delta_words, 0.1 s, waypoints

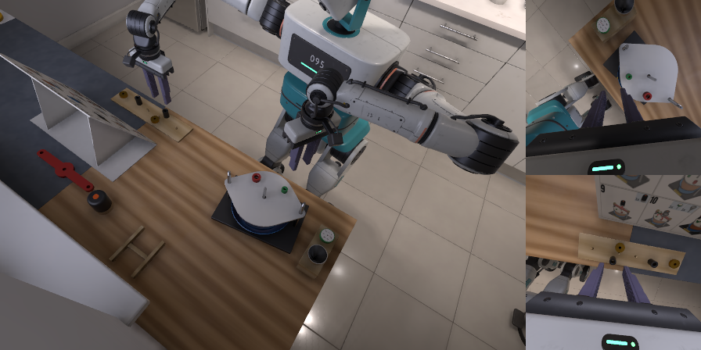R -290 743 775, 0 100 0, -85 0 53, 45. L 156 651 461, 0 100 0, -87 0 -49, 34. Base. Camera 1647, 7 84 54, 100 -8 0

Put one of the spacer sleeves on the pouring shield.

R down 3 near 1 ccw 1 close 5 L left 1 tipaway 0 B500500500
